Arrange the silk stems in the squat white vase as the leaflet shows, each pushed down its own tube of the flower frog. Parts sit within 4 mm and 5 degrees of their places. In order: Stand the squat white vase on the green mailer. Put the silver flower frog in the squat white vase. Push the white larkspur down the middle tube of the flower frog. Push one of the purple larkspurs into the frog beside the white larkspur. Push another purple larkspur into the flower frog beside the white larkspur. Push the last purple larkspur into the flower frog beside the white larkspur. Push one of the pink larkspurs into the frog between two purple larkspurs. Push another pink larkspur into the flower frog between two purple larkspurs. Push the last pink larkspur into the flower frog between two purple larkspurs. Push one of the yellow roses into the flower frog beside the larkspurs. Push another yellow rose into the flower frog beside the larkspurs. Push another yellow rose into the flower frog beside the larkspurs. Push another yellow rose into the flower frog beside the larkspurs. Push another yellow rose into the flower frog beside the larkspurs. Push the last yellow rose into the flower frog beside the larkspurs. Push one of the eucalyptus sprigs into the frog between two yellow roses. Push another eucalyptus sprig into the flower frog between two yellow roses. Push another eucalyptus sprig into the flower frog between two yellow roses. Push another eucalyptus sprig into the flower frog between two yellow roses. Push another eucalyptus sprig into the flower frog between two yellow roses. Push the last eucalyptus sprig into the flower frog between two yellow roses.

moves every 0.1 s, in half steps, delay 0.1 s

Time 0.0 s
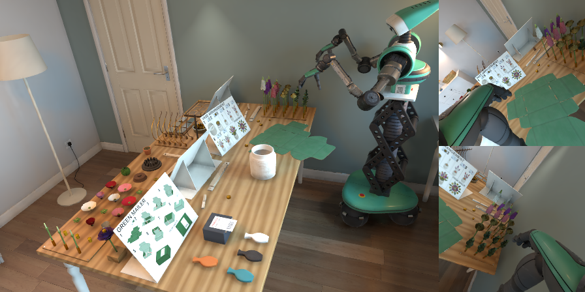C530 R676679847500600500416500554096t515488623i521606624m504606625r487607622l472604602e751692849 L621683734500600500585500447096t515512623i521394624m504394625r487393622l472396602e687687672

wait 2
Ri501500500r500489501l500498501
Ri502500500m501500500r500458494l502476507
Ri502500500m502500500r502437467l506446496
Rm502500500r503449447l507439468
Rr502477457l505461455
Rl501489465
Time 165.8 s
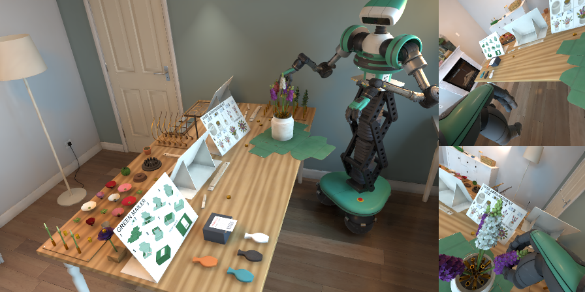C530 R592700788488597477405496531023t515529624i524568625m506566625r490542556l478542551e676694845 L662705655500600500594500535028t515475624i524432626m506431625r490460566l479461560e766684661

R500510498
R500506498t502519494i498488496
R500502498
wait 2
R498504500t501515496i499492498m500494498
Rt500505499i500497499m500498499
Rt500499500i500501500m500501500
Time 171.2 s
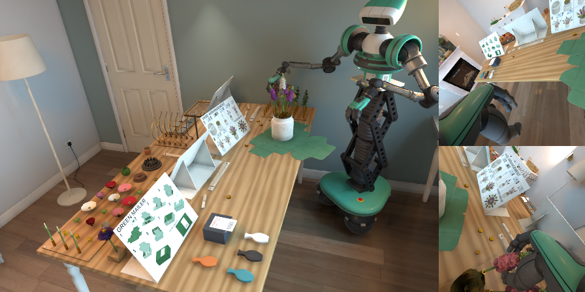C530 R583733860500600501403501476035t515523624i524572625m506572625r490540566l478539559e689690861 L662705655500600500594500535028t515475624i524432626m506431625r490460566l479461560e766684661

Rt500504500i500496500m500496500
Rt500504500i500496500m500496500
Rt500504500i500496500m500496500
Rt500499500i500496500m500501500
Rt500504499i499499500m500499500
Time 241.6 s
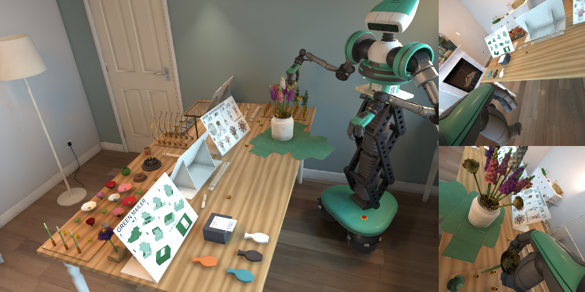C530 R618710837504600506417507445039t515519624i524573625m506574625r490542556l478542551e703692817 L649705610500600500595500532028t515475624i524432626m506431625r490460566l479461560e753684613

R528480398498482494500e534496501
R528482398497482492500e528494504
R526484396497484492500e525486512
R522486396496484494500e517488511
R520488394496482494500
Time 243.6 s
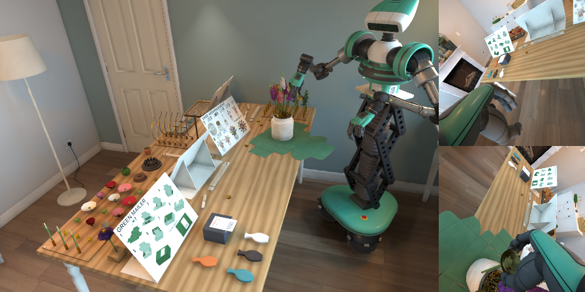C530 R598695738496592539435528429039t515519624i524573625m506574625r490542556l478542551e652681799 L649705609500600500595500532028t515475624i524432626m506431625r490460566l479461560e753684613

R464518503511500509500
R483522509506500506500
R493522513
R497516510
hold
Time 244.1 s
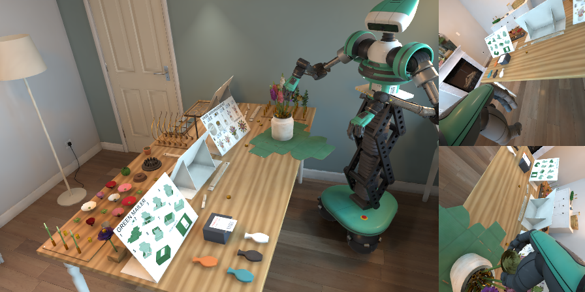C530 R591699739492588546434530431039t515519624i524573625m506574625r490542556l478542551e652680799 L649705610500600500595500532028t515475624i524432626m506431625r490460566l479461560e753684613

hold
R500500500
hold
hold
R500504502
R500508502
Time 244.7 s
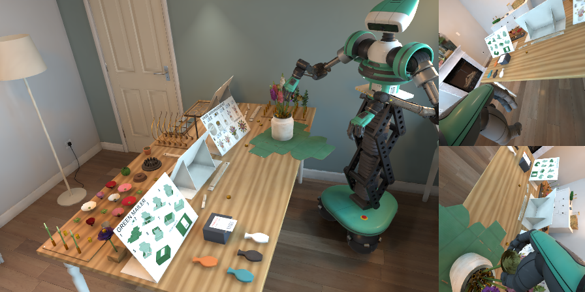C530 R591700740492588546433529431039t515519624i524573625m506574625r490542556l478542551e652681800 L649705610500600500595500532028t515475624i524432626m506431625r490460566l479461560e753684613

R498510502
R498510504
R500508504
R500506504
R500506504
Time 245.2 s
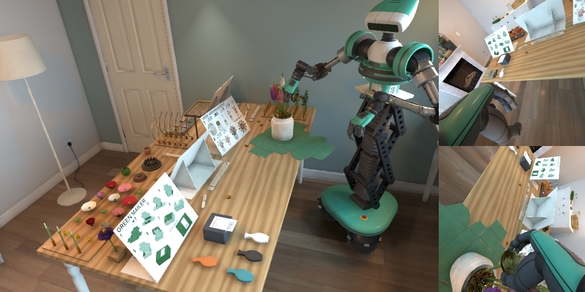C530 R591703741492588546433529431039t515519624i524573625m506574625r490542556l478542551e653681800 L649705610500600500595500532028t515475624i524432626m506431625r490460566l479461560e753684613

R500508504
R500508504
R498508504
R498508504
R498508506
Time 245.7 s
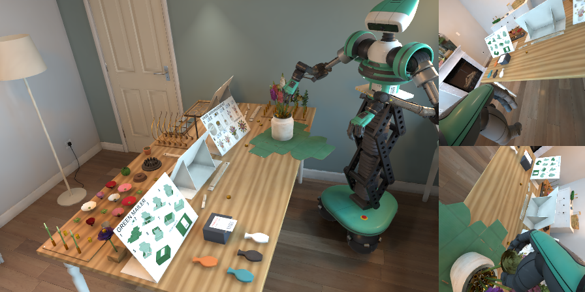C530 R591705742492588546433529431039t515519624i524573625m506574625r490542556l478542551e654682801 L649705610500600500595500532028t515475624i524432626m506431625r490460566l479461560e753684613

R500508506
R500508506
R500510504
R500510504
R498508504
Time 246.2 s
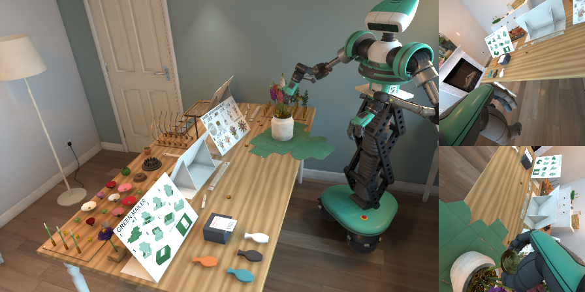C530 R591708743492588546434529431039t515519624i524573625m506574625r490542556l478542551e656682803 L649705610500600500595500532028t515475624i524432626m506431625r490460566l479461560e753684613

R498508506
R500510506
R500508504
R500508504
R500508506
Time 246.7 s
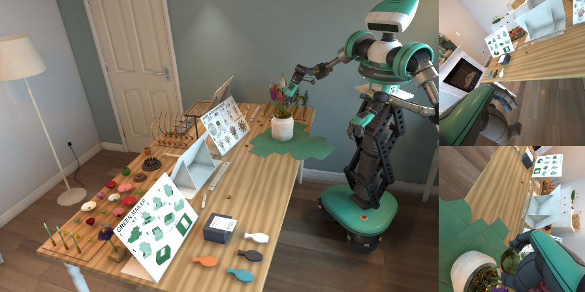C530 R590710745492588546434529431039t515519624i524573625m506574625r490542556l478542551e657682804 L649705610500600500595500532028t515475624i524432626m506431625r490460566l479461560e753684613

R498504504
hold
hold
R500504502t500514498i500494499m500492498
Rt500505500i500498500m500497500
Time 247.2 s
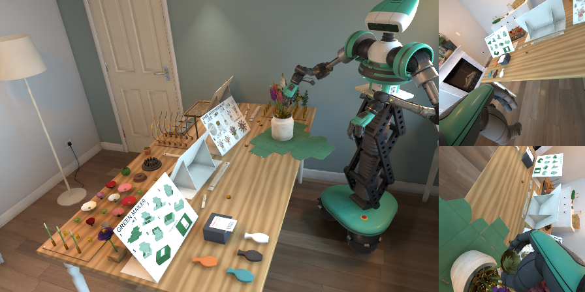C530 R590711745492588546434529431038t515520624i524572625m506574625r490542556l478542551e657682804 L649705609500600500595500532028t515475624i524432626m506431625r490460566l479461560e753684613

Rt500499500i500501500m500501500
Rt500498500i500502500m500502500
Rt500497500i500503500m500503500
Rt500497500i500503500m500503500
Rt500494500i500506500m500506500r500499501l500499501
Rt500494500i500506500r501497503l500500503
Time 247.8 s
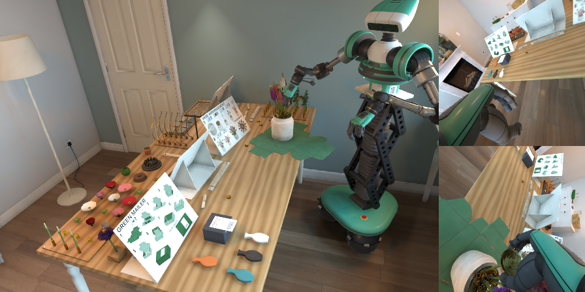C530 R590711745492588546434529431044t515517624i524575625m506577625r490542556l478542551e657682805 L649705610500600500595500532028t515475624i524432626m506431625r490460566l479461560e753684613

Ri500505500r500499506l501498505
Rr500499505l500499503
Rl501498504
R502490494i500501500r500500502
R503472486r500500502l501499503
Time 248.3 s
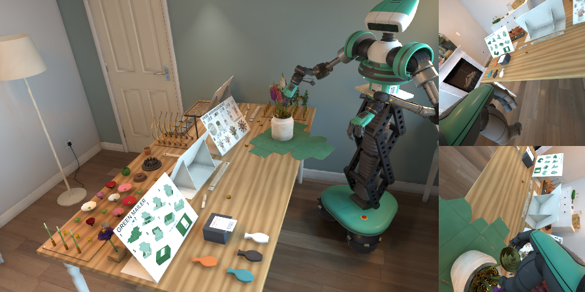C530 R590711745492588546434529431055t515511624i524581625m506582625r490540562l478540556e657682805 L649705610500600500595500532028t515475624i524432626m506431625r490460566l479461560e753684613

R502458480r500500502
R502452476r500500502
R504454478498504502500r500500502l500500501
R507458487494512504500
R516454501486518505500t500496500i500504500m500504500
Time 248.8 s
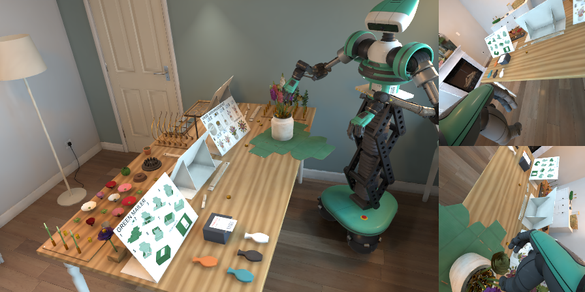C530 R591700740492589545431528433056t515511624i524582625m506582625r490540566l479539559e653681799 L649705609500600500595500532028t515475624i524432626m506431625r490460566l479461560e753684613

R527440518481524507500
R539432537476526506500
R544430557474526502500
R546436575474526500500m500501500e540472577
R543444587476526500500e552450600
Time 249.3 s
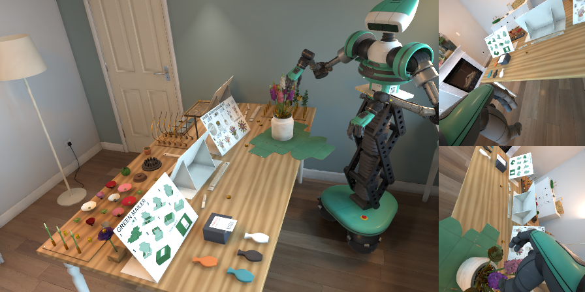C530 R600683748495596527417511446063t515508624i524586625m506586625r490540566l479539560e659679811 L649705610500600500595500532028t515475624i524432626m506431625r490460566l479461560e753684613

R535454596480526499500e565464585
R528466602482526497500e572492557
R518482607488528497500e573500543
R508496610494530496500e566512523
R500506612498530498500e555524506
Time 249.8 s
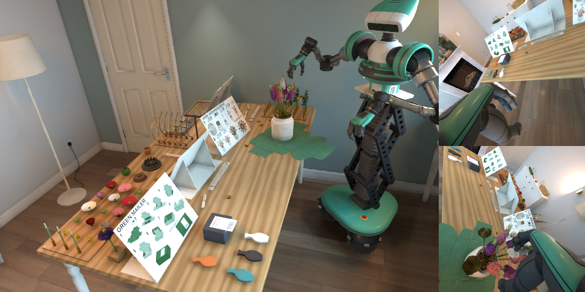C530 R608674774500599511406504467064t515507624i524586625m506586625r490540566l479539560e678676826 L649705610500600500595500532028t515475624i524432626m506431625r490460566l479461560e753684613

R494516613500532498500
R492526609502530498500
R490528609504530500500
R492532607504528500500
R494536605506528500500
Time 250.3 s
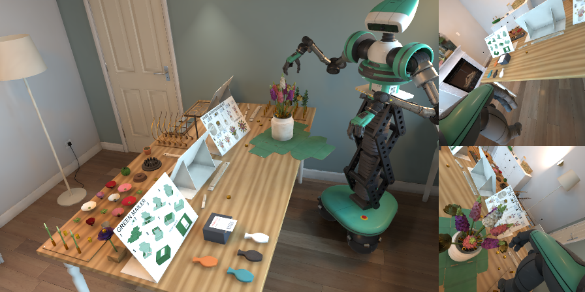C530 R606678800503600509400504491064t515507624i524586625m506586625r490540566l479539560e688682826 L649705610500600500595500532028t515475624i524432626m506431625r490460566l479461560e753685613

R496538605506528502500
R498540604504526504500
R502542604504524504500
R506542604504524502500
R510542604502524502500
